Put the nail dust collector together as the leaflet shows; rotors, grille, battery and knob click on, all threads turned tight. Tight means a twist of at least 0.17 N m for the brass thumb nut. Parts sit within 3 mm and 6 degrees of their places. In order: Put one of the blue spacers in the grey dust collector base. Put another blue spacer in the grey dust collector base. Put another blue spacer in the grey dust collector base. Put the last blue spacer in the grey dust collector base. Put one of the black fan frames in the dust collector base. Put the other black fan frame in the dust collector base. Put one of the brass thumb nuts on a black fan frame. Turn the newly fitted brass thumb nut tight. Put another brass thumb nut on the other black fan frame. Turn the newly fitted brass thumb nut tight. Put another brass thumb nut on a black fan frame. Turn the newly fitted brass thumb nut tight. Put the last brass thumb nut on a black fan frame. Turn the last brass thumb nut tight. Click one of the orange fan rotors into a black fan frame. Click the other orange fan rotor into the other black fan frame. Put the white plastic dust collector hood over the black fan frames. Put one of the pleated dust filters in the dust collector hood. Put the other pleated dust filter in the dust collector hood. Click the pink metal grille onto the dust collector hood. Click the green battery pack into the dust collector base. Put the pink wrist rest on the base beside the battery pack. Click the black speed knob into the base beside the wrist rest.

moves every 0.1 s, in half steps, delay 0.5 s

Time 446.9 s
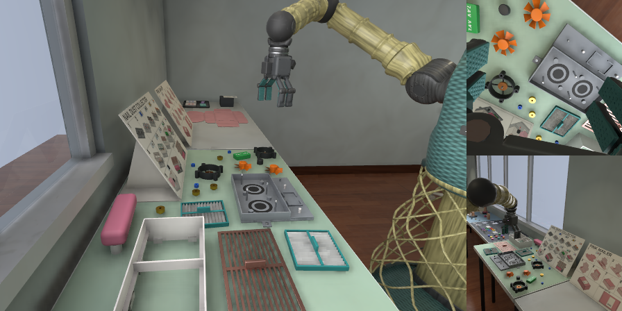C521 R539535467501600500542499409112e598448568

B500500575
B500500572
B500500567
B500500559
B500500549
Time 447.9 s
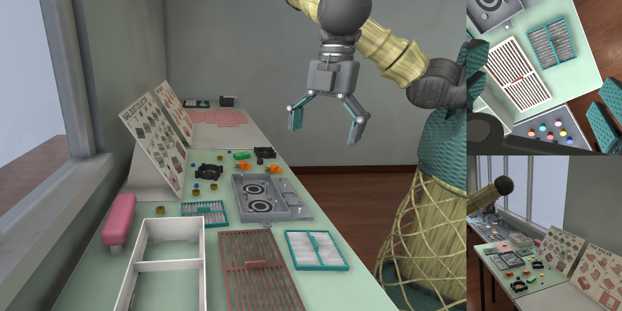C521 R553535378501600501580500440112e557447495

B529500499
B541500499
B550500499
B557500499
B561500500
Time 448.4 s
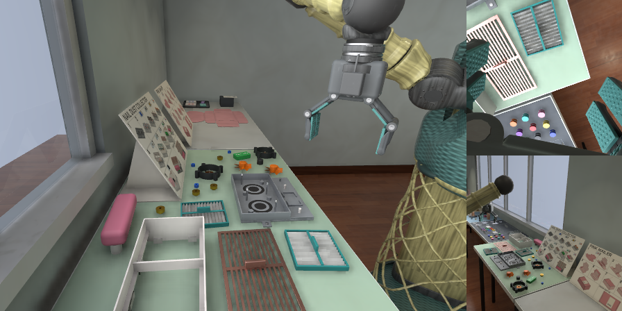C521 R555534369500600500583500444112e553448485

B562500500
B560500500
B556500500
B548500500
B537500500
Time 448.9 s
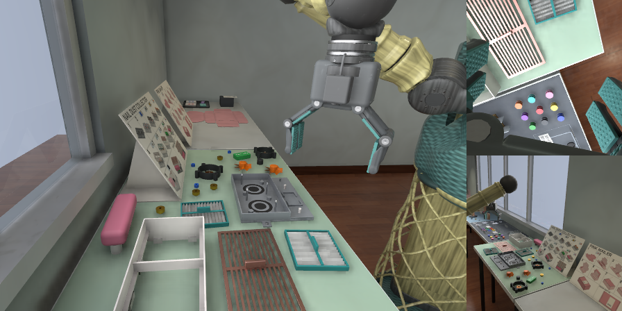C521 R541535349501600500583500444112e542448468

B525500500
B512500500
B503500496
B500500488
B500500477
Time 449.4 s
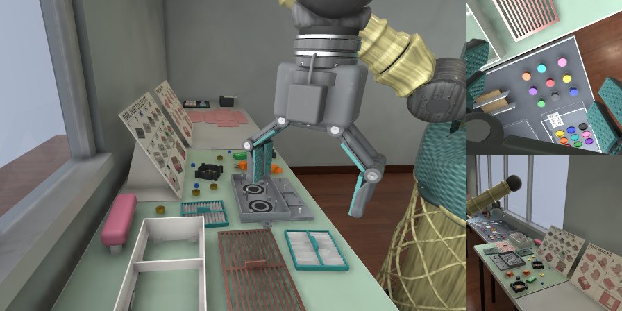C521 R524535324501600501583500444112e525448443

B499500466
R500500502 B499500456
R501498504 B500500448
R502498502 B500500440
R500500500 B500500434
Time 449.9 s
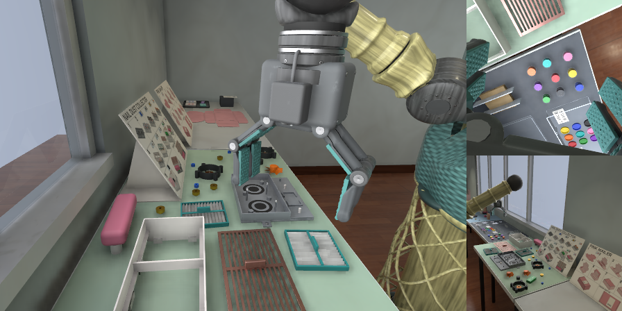C521 R519535326501600501581500441112e522447443

B500500428
R502498502 B500500424
B500500422
B500500421
B500500421
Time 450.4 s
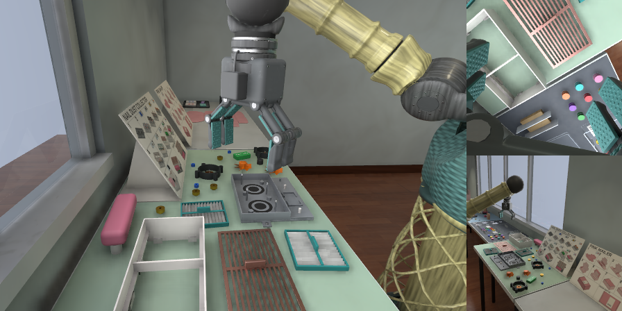C521 R509535358501600501569500428112e531448468

B500500423
B500500426
B500500431
B500500437
B500500445
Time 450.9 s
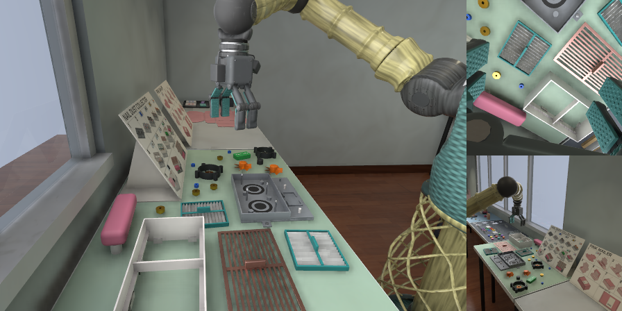C521 R505535417501600500543499410112e564448517

B500500453
B500500462
R499498496 B500500472
B500500483
R499500494 B500500493
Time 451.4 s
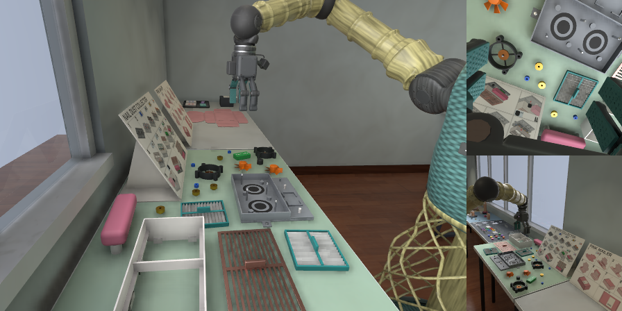C521 R515535462501600500519499402112e597448544

hold
hold
hold
hold
R499484494500498500460
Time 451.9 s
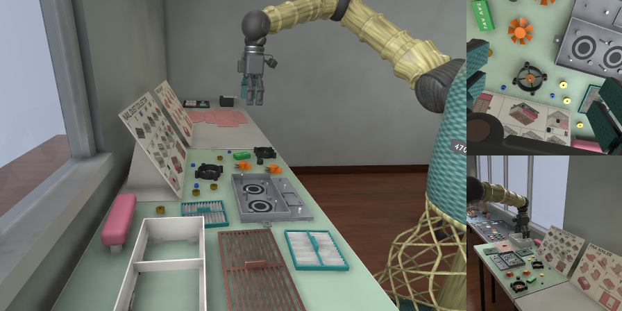C521 R521535477501600500510499400112e610448552

R492472487500494500460
R478482465500482500460
R463506441500470500460
R453528426500464500460e426496445
R448536419500460500470e421504442
R447538421500458502500e421508440
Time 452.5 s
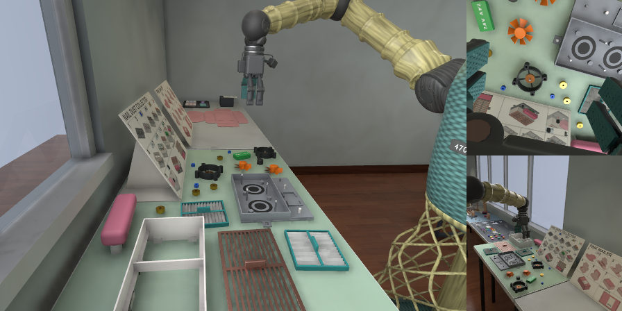C521 R521534476501600500510500401108e610447551

R448538419500456502500e423510436
R448538417500456502500e424516434
R446538415498458502500e426520432
R446538417498458502500e428524433
R446540417500458502500e432530433
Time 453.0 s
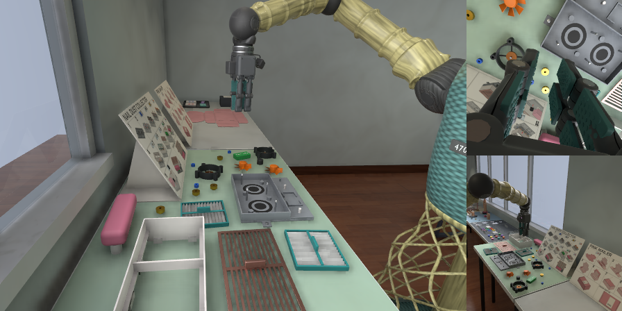C521 R509537459502600500541499409026e591445535

R446540417500458502500
R446540417498458502500
R448538419498456502500
R447538421500456502500e444542429
R446538419500458502500e447548427
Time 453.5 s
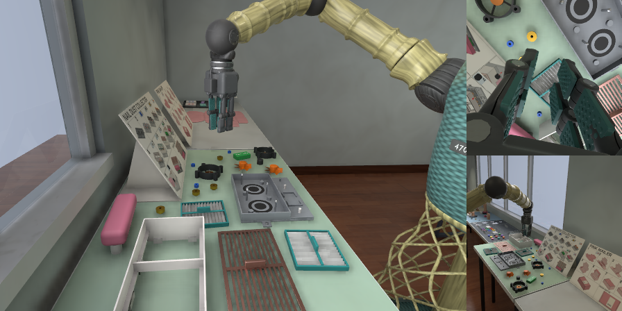C521 R494548437501600500573499432026e570450517

R446540417500458502500e451550425
R446538417500458502500e453552422
R448538419500458502500
R452544430498462502500
R461548443498468504500
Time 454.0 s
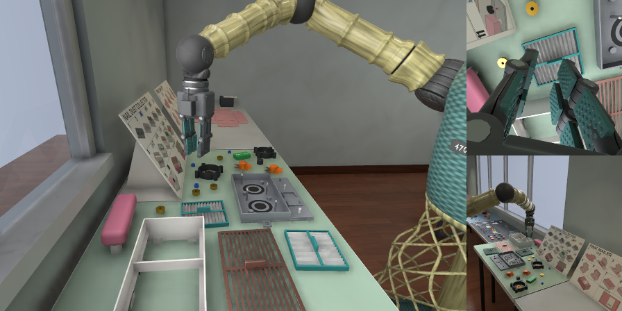C521 R479559415501600500594499467026e553461496

R474544465500480504500
R488536484500492502500
R497520496
R498506500500500502500
hold
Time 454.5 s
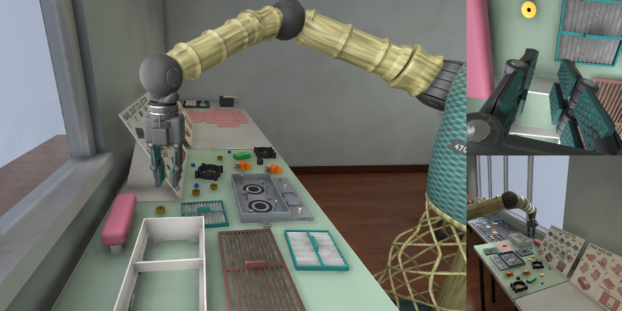C521 R465570394502600499600498503026e542475476

hold
hold
hold
R501498504
R501498504
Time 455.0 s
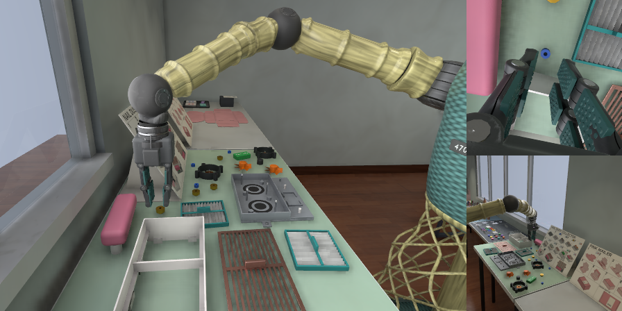C521 R462577390500600499599500510026e540478473

hold
R500500500
hold
hold
R502520498e496516501
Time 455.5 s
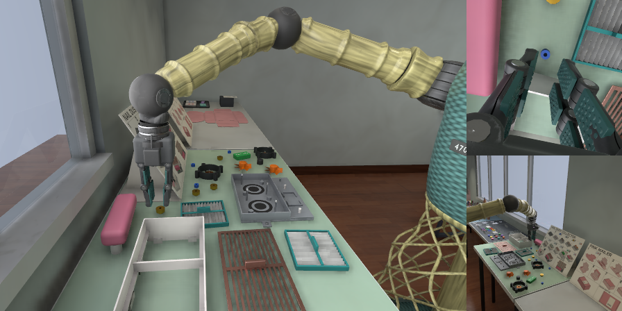C521 R462577391500600499600500510026e540478474

R502542498e492528499
R502560498500500498500e491534495
R502564496e489534489
R502558496e491532491
R502550498
R500544500
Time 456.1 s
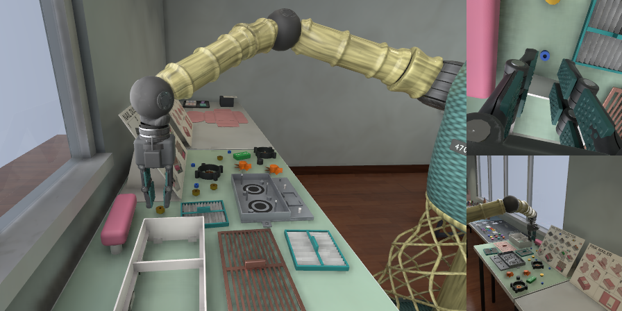C521 R463581391500600499600500510026e540481474

R500538500
R500520500
hold
hold
hold
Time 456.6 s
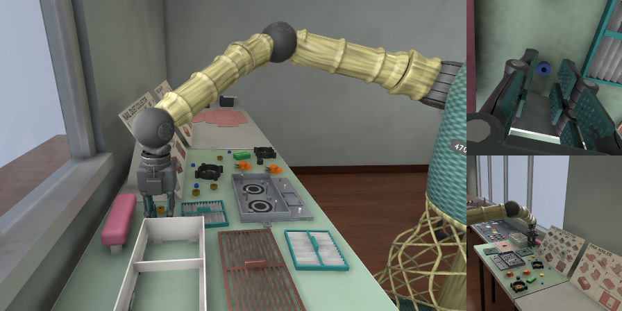C521 R463596390501600499600499510026e537489471

hold
R502500498500498500483
hold
hold
hold
hold
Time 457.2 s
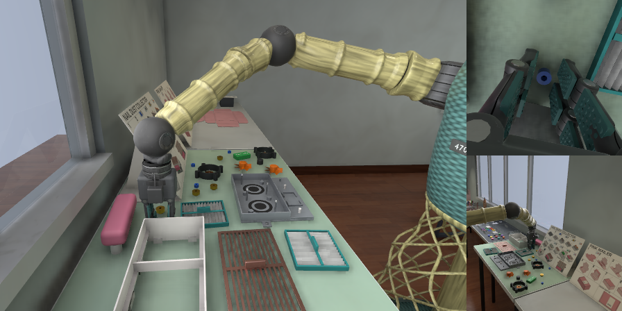C521 R463599390501600499600499510026e537490471

R500500500500500500497
hold
hold
R500478500
R503456504500502500500e506478515
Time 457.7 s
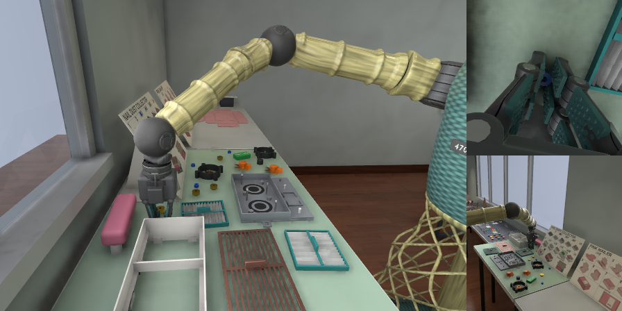C521 R463599390501600499599499511010e537490471

R515438512
R528434520
R546440532
R565454544e528450570
R576468554e532458581
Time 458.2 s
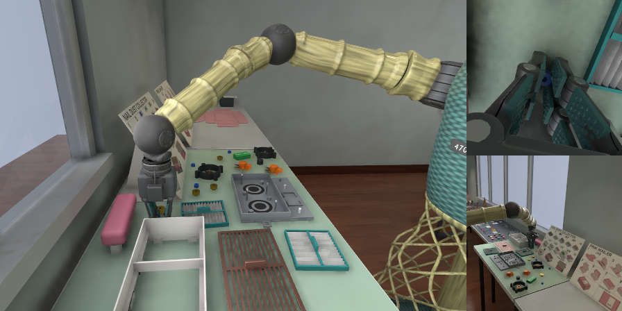C521 R463595390501600499599499510010e538488472

R581480558e534462581
R583484559e537466579
R583484559
R585486559
R585486561e545474576
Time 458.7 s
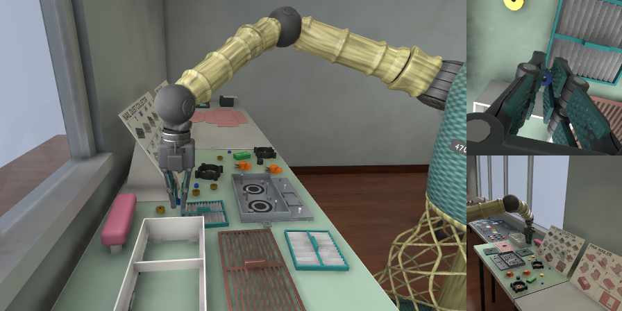C521 R477581400500600499600500510010e545474488

R583486561e547482578
R581486558e547484572
R574496551
R561510542
R537522525
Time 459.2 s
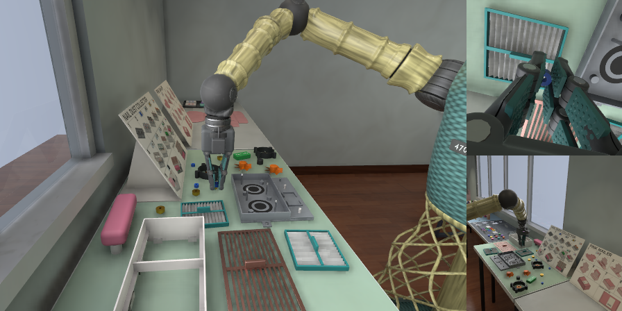C521 R500576416500600499600500510010e557465508

R517530512
R504520502
hold
hold
hold
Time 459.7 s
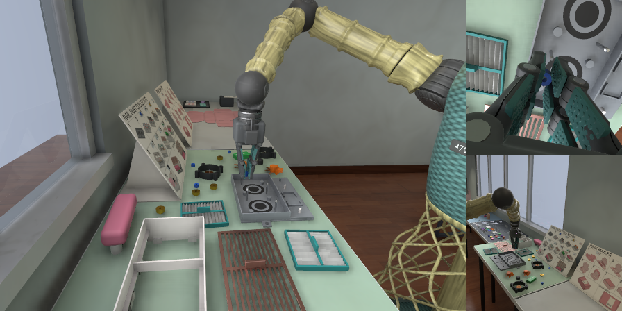C521 R518577428501600499600500510010e567462522

hold
R500502496
R501500494
hold
hold
